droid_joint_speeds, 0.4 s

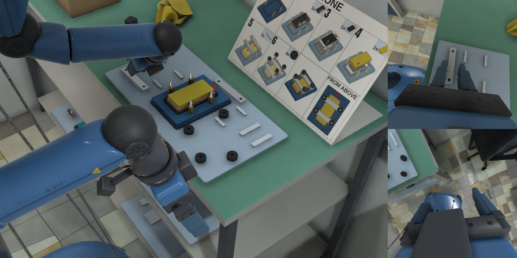R joints -13 -21 132 0 -88 -3, 369 -149 1025, 36 9 -93, 28 -96 2, 94. L joints 13 -10 92 -37 -95 -71, 285 401 892, -33 54 -77, 86 52 0, 29. Torso joints 845. Base. Camera 324 -647 1723, 8 69 -72, 100 -10 1

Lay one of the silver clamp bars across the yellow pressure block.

[0.00, 0.00, 0.00, 0.00, 0.00, 0.00, 0.00, 0.01, 0.01, -0.06, -0.01, 0.02, 0.05, 0.69, 0.000, 0.000, 0.000, 0.000]
